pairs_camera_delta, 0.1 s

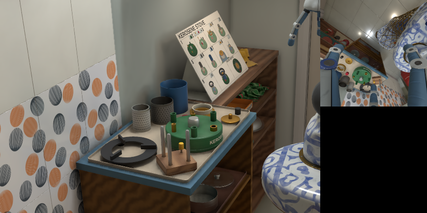R 470 -202 1595, 5 92 39, -35 38 -85, 142, tips 0 -82 147, 71 41 147, -71 41 147. Base. Camera 1610, -6 -92 -39

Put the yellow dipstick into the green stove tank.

position x=+0 y=+0 z=+1 rotation rx=-0.1 ry=+0.0 rz=+0.0 | base forward=+40 left=-31 turn_left=-2.9
